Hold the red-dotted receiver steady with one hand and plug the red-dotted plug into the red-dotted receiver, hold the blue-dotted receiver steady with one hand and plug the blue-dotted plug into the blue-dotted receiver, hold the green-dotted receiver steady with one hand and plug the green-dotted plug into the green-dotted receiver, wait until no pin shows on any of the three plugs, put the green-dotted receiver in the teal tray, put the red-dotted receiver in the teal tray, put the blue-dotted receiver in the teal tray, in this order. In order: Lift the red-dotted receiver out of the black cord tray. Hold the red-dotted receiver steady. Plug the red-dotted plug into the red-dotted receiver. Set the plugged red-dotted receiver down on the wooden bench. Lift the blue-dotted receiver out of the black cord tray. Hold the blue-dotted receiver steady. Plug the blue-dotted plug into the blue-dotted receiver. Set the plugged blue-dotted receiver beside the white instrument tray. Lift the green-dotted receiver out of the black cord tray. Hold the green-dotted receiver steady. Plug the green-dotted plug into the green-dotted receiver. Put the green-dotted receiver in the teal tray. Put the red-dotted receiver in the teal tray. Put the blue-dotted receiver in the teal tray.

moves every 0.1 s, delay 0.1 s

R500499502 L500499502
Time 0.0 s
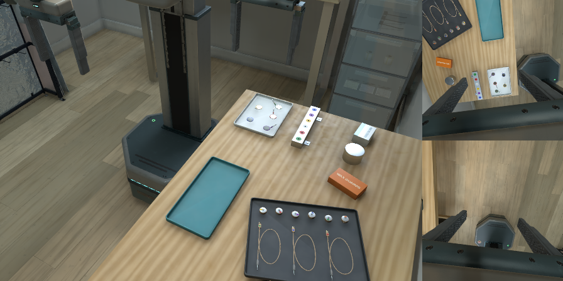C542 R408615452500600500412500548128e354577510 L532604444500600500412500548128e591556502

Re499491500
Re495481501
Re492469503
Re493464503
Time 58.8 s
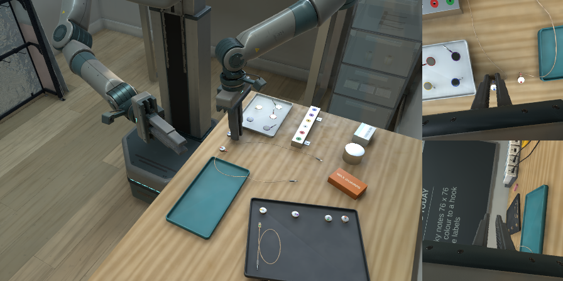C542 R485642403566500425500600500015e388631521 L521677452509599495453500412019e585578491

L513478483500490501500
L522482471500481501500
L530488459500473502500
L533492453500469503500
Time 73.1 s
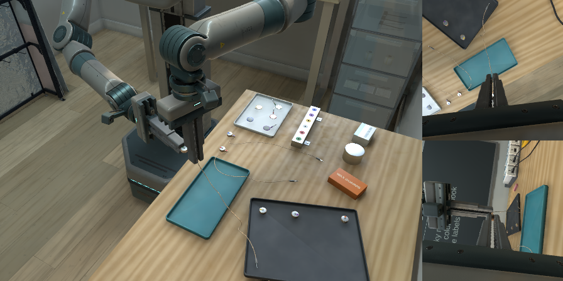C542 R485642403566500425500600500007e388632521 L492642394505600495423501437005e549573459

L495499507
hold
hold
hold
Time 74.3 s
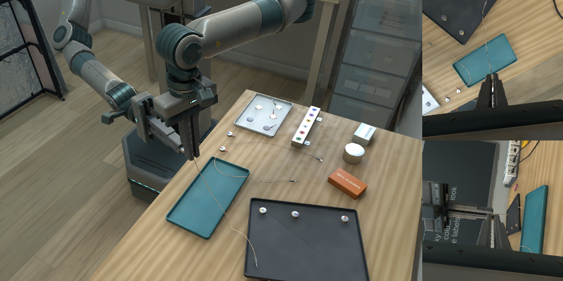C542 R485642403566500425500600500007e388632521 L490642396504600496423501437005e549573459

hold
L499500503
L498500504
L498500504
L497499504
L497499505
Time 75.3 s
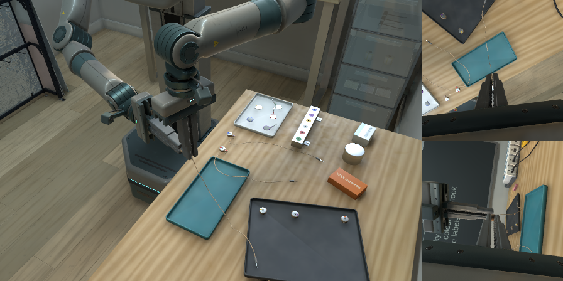C542 R485642404566500425500600500007e388632521 L489643398504600495423500437005e549573459

L498499504
L497499504
L497499505
L496499506
L496499506
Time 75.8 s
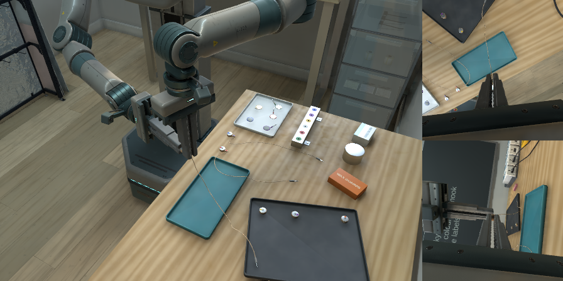C542 R485642404566500425500600500007e388632521 L489643398504600495423500436005e549573459

L496499506
hold
hold
hold
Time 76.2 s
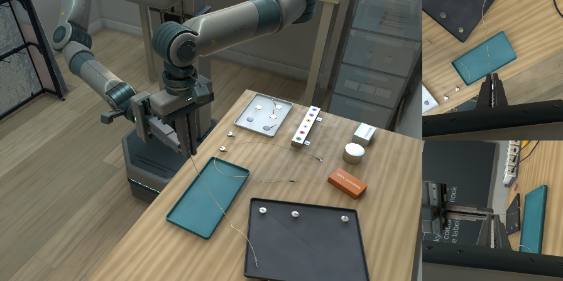C542 R484642404567500425500600500007e387632521 L489642398505600495423500436005e549573459

L499499503
R502497500500500500514 L501499501
R502497500500500500509 L501499500
L501499500
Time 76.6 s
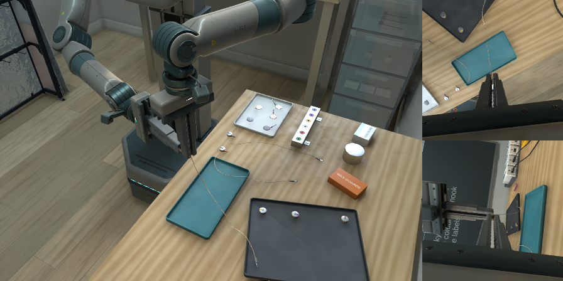C542 R484642404567500425500600500015e387632521 L489643399504600495423500436005e549573459

hold
R498499504 L501499500
R494499510 L507500494500499500500
R488498517 L514504487500496500500
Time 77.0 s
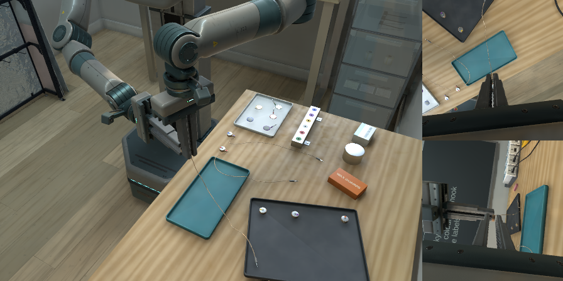C542 R485642403567500425500600500016e388631521 L489643398504600496423501437005e549574459

R481493525 L518514485500486500500
R475487531 L520525487499475500500
R473483532 L519533491499467500500e498511499
R474481529 L519537493499463500500
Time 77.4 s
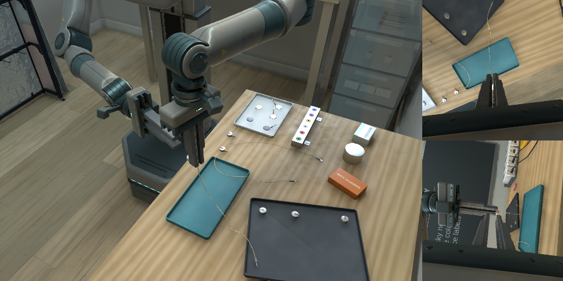C542 R480641409567500425500600501016e385641529 L494647394504600497431501428005e549575459

R479482524 L517539493499461500500
R483485519 L514540492499462500500
R490489512 L506541487499469500500
L496540482499478500500
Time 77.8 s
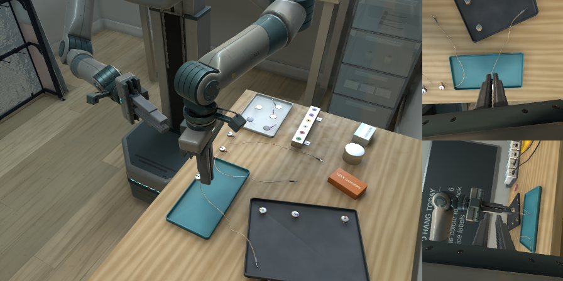C542 R473636417566500425500600501016e382651538 L499659391505600499466501406005e548580459

L486535479
L480529480
L482522484499498500500
R500498503 L487517490
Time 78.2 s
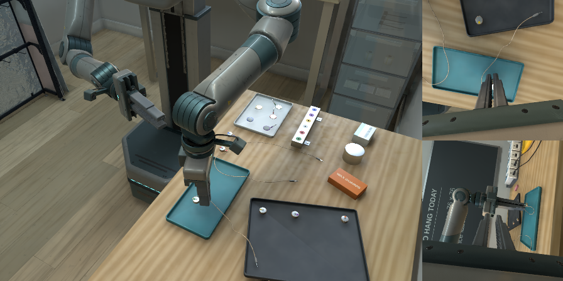C542 R472635418566500425500600500016e381652539 L497671385505600500485501401005e539586455

L493511495
hold
L499501501
hold
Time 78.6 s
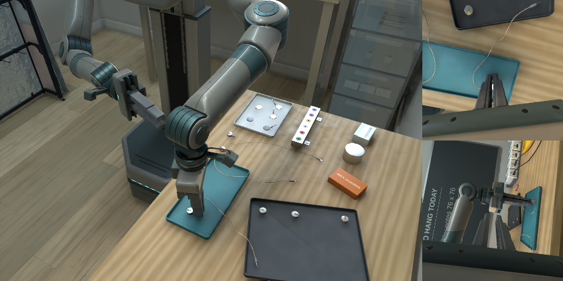C542 R472635419567500425500600500016e381652539 L494676382505600499485500401005e534589453

hold
L499498502500500500514
L499498502500500500509
hold
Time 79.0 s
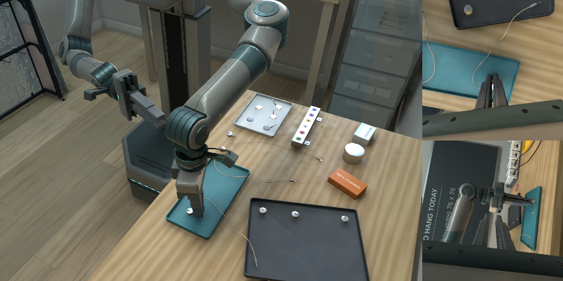C542 R472635419567500425500600500016e381652539 L494676382505600499485500401010e534589453

hold
L500496501
L500486502
L501475506500501500510e505487500
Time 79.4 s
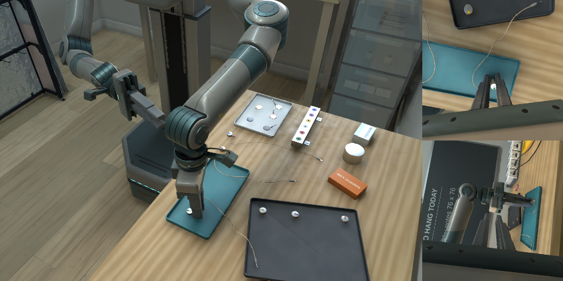C542 R472635419567500425500600500016e381652539 L494676382505600499485500401014e534589453

L505472523500505500500
L511476544500510501500
L517485562501515501500
L519492572501518502500
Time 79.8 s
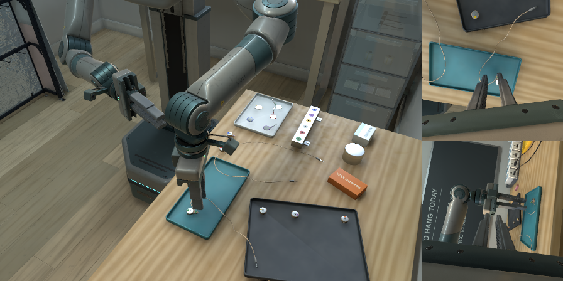C542 R471635419567500425500600500016e381651539 L495669387505600499481500402024e541584456

L520496577502519502500
L520498579502520502500e555491537
L519499578502520502500
L519501576502519502500
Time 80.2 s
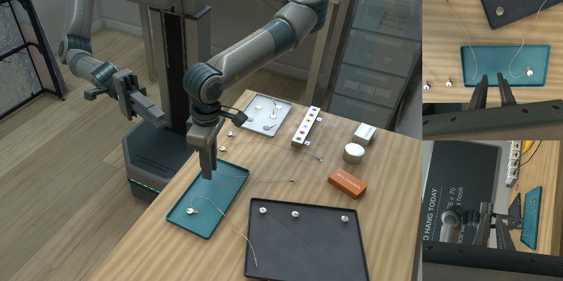C542 R472635419567500425500600500016e380651539 L501667409503600498462499408024e561582467

L517505569502517502500
L515510560502515502500
L511513546502512501500
L508514533502510501500
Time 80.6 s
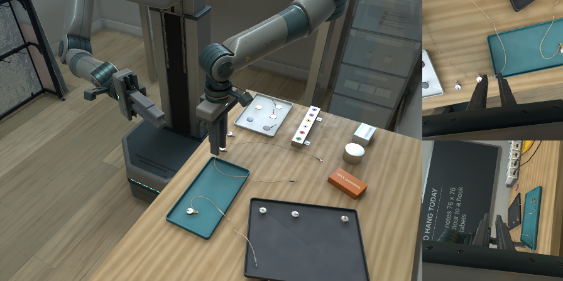C542 R472635419567500425500600500016e380651539 L507669431501600498445499417024e574579478

L504510520
hold
hold
hold
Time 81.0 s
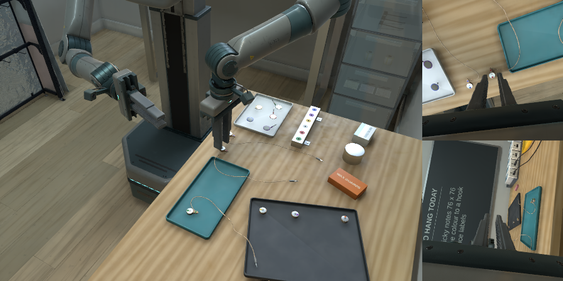C542 R472635419567500425500600500016e380651539 L509673439500600500438500422024e578580482

L499499502
hold
hold
hold
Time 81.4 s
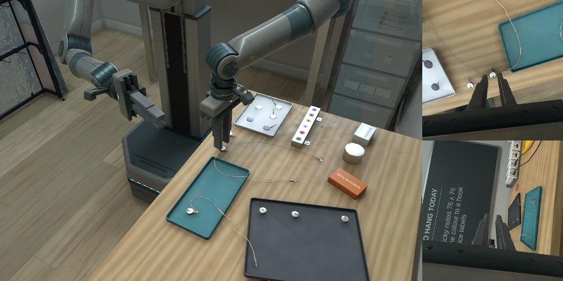C542 R472635419567500425500600500016e380651539 L509673440500600500438500422024e578580482

hold
hold
hold
hold
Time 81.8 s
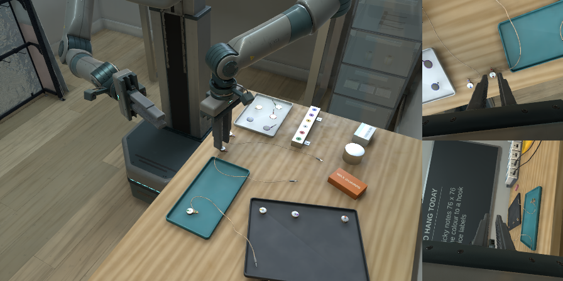C542 R472635419567500425500600500016e380651539 L509673440500600500438500422024e578580482

L499503502
L499508502
L499511502
L500512501
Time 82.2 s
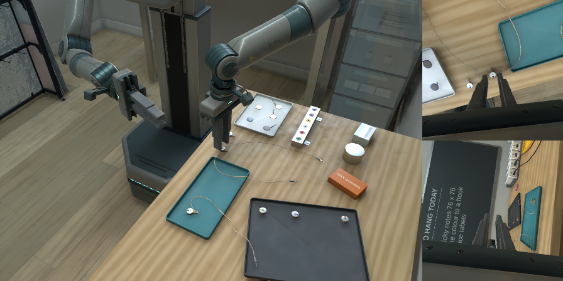C542 R472635419567500425500600500016e380651539 L509674440500600500438500422024e578580482

L500508501
hold
hold
hold
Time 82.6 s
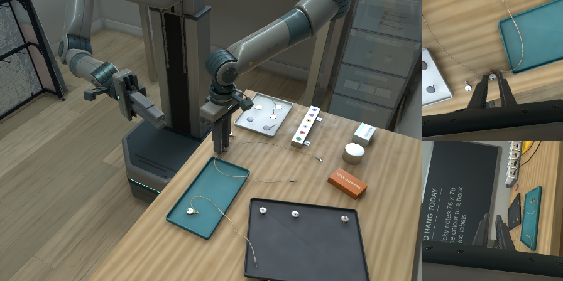C542 R472635419567500425500600500016e380651539 L509677440500600500438500422024e577581481

L500499502500499500476
hold
hold
hold
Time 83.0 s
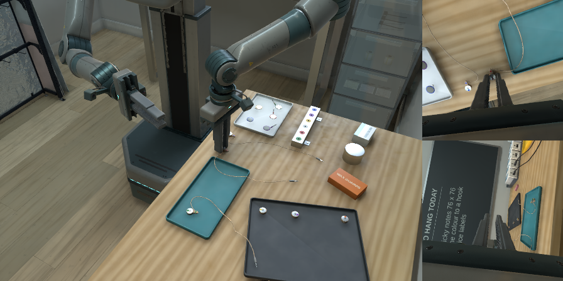C542 R472635419567500425500600500016e380651539 L509677440500600500438500421015e577581481

hold
hold
L499486500
L498474497
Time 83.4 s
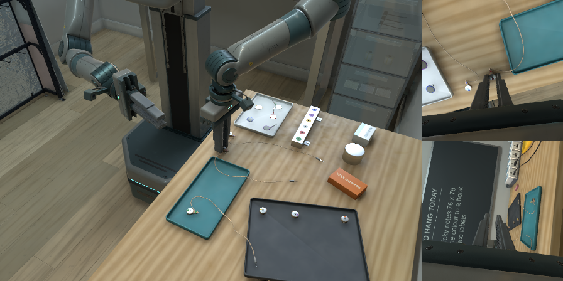C542 R472635419567500425500600500016e380651539 L509677440500600500438500421016e577581481

L494464481
L491463463
L491474443e474497473
L492488431
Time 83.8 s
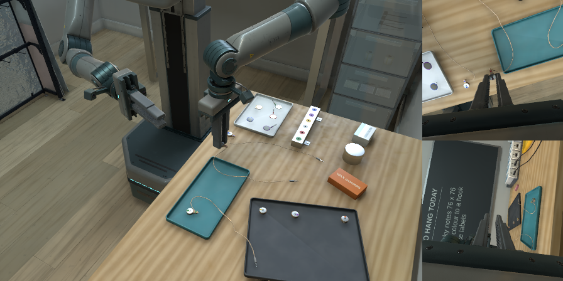C542 R472635419566500425500600500016e380651539 L507667433500600500438500421016e576579480

L490503429
L484513435
L477519450
L474522464
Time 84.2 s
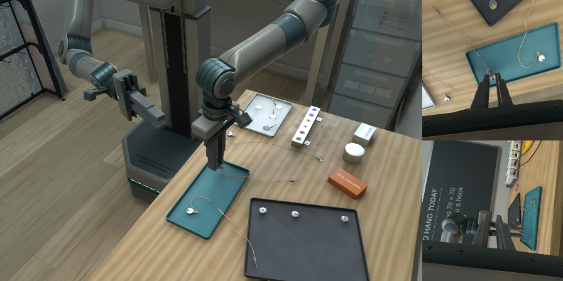C542 R472635418566500425500600500016e380651539 L503668411500600502438501421016e565581470

L478521478
L484519488
L492512495
L496507499
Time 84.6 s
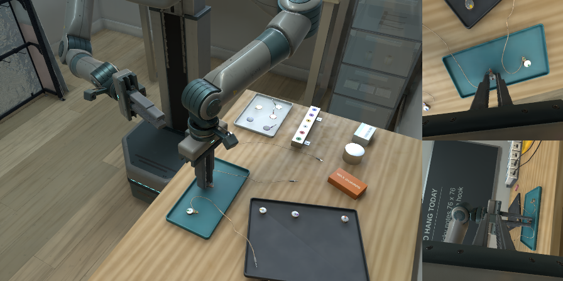C542 R471635419566500425500600500016e381651539 L497675403500600501438501421016e554585463

hold
hold
hold
hold
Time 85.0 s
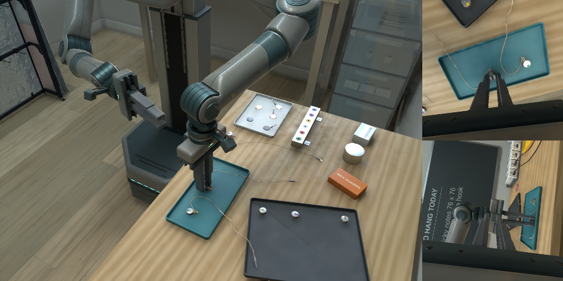C542 R472635419567500425500600500016e381651539 L496677403500600500438500421016e553586462

L500498501500500500514
L500498501500500500508
L500497501
L499488502
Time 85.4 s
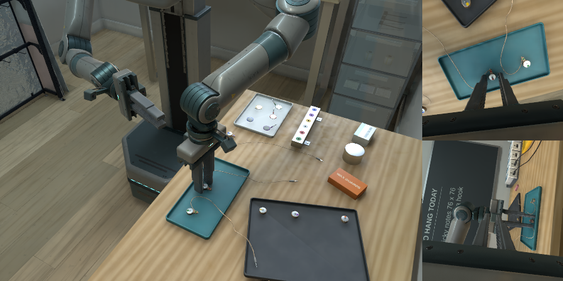C542 R472635419567500425500600500016e380651539 L496676403500600500438500421024e553586462

L500478504
L505473518499501500500
L512475537499502500500e528486517
L519483555500503500500
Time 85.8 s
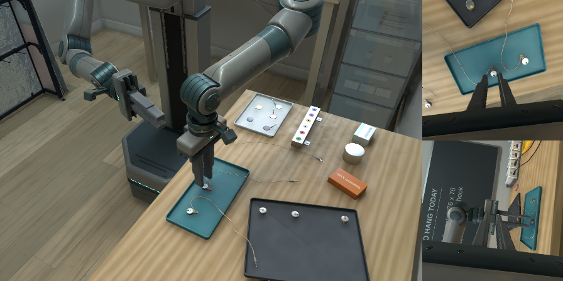C542 R471635418567500425500600500016e380651539 L497671405500600500438500422024e555584463

L523490566500503500500
L525496572501504500500
L526499574501504500500
L525500573501504500500
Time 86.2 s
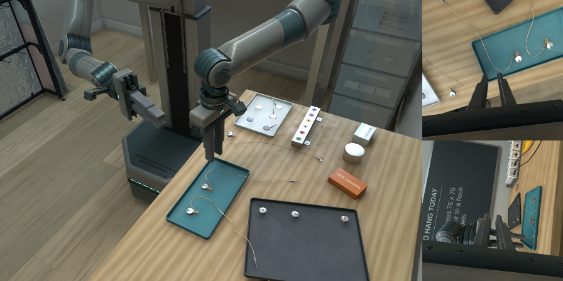C542 R472635419567500425500600500016e380651539 L505668428500600499435499424024e573580476

L524501571501503500500
L521504563501503500500
L518508554501503500500
L513512542
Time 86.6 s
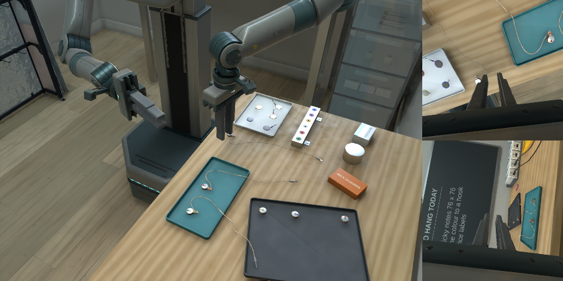C542 R472635419567500425500600500016e380651539 L512669446500600499432499426024e581577486

L510514531
L506511519
L503506511
L501501505500501500500
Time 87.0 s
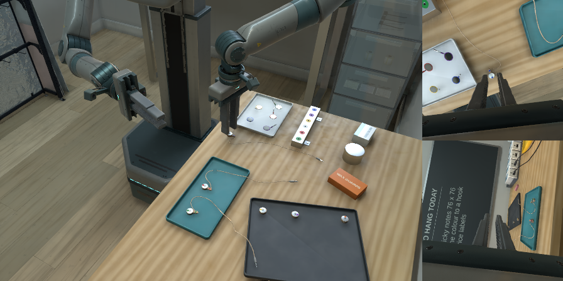C542 R472635419567500425500600500016e380651539 L515673455500600500431500427024e586576492

hold
hold
hold
hold
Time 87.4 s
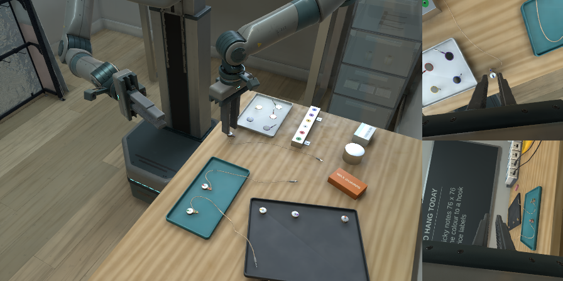C542 R472635419567500425500600500016e380651539 L515673456500600500431500428024e586576492

hold
L499499500
L499500500
hold
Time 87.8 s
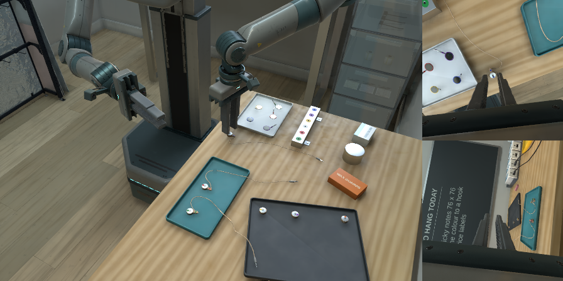C542 R472635419567500425500600500016e380651539 L515673456500600500431500428024e586576492

hold
L500499501
hold
hold
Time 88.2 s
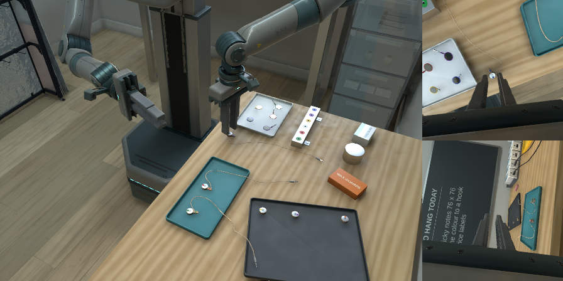C542 R472635419567500425500600500016e380651539 L515673456500600500431500428024e586576492

hold
hold
hold
hold
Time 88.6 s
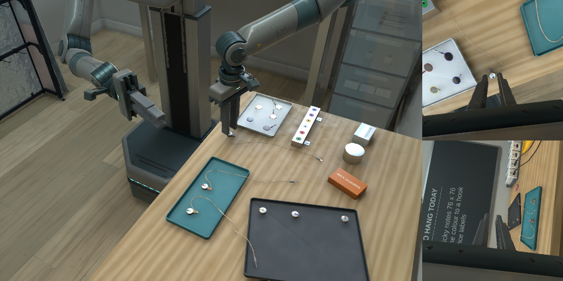C542 R472635419567500425500600500016e380651539 L515673456500600500431500428024e586576492

hold
hold
hold
hold
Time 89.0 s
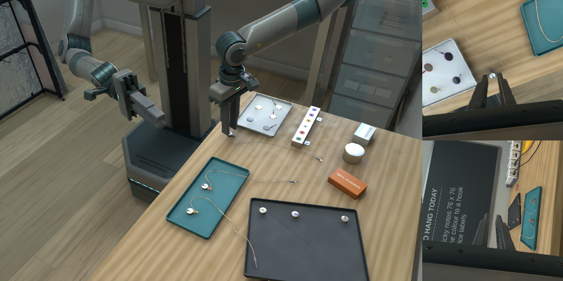C542 R472635419567500425500600500016e380651539 L515673456500600500431500428024e586576492

hold
hold
hold
hold
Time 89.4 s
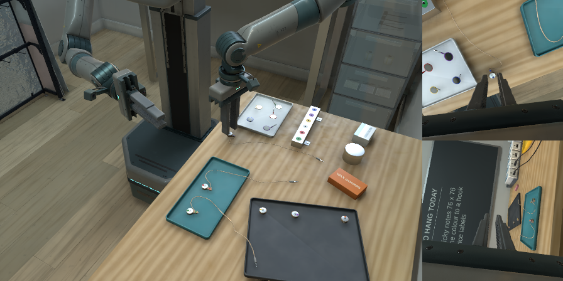C542 R472635419567500425500600500016e380651539 L515673456500600500431500428024e586576492

hold
hold
hold
hold
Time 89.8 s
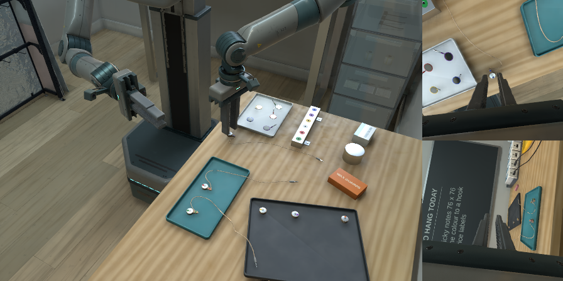C542 R472635419567500425500600500016e380651539 L515673456500600500431500428024e586576492

hold
hold
hold
hold
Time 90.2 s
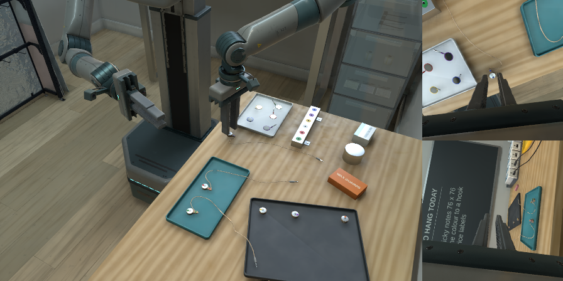C542 R472635419567500425500600500016e380651539 L515673456500600500431500428024e586576492

hold
L500499501500498500500
L499501502500492500500
L499504502500485500500
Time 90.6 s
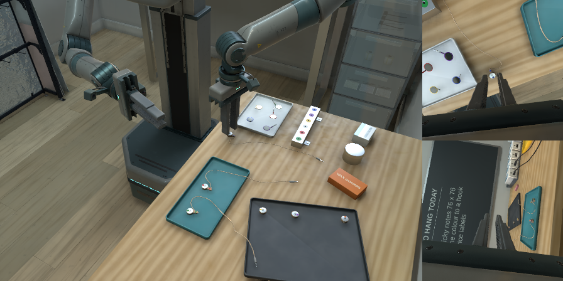C542 R472635419567500425500600500016e380651539 L515673456500600500431500427024e586576492

L498509502500486500500
L499512502
hold
L500505502
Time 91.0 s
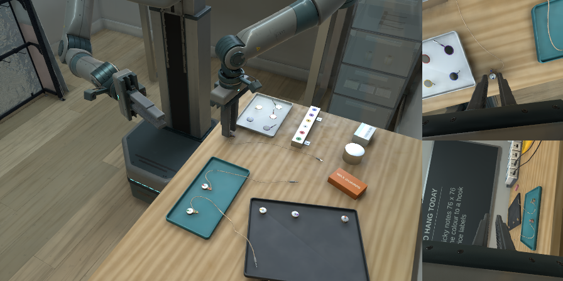C542 R472635419567500425500600500016e380651539 L515676456500600500441500419024e585577491

hold
hold
hold
L499499501500500500476
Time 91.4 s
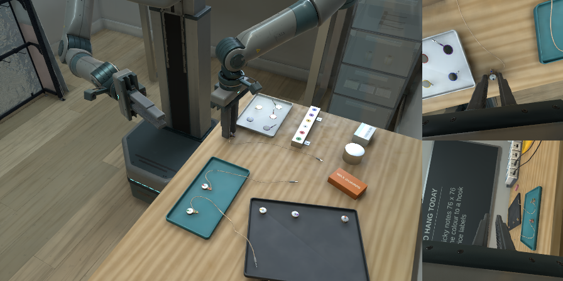C542 R472635419567500425500600500016e380651539 L515677456500600500442500419024e585577491

hold
hold
hold
hold
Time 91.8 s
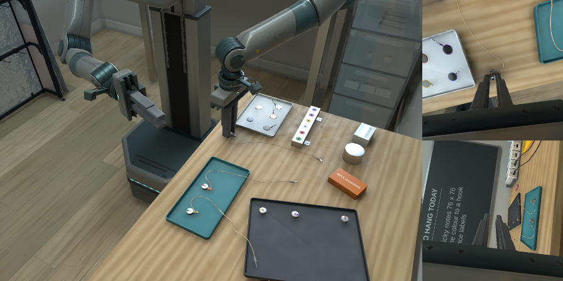C542 R472635419567500425500600500016e380651539 L515677456500600500442500419016e585578491

hold
L500487501
L499476498
L498466483
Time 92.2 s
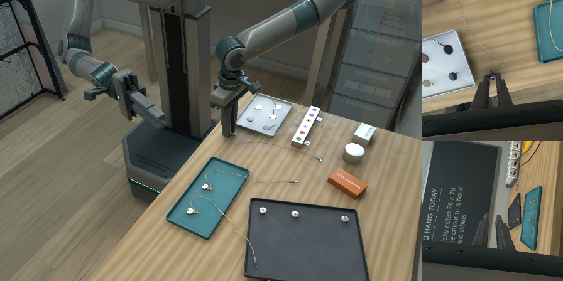C542 R472635419567500425500600500016e380651539 L515675456500600500442500419016e586577492

L496464466
L497472447
L499482434e480504473
L502493427e474505468
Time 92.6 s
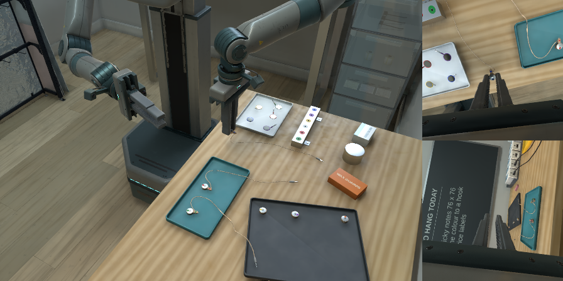C542 R472635419566500425500600500016e380651539 L514666445500600501442500419016e584576490

L503501425e471507467
L498509430e467508465
L492515438
L485519451
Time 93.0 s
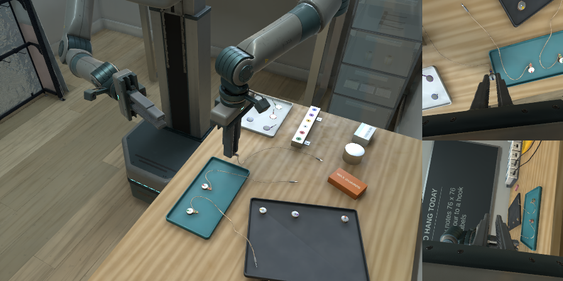C542 R472635419566500425500600500016e380651539 L514667422499600502442501419016e576578479

L483521463
L485520476
L489518486
L494512494
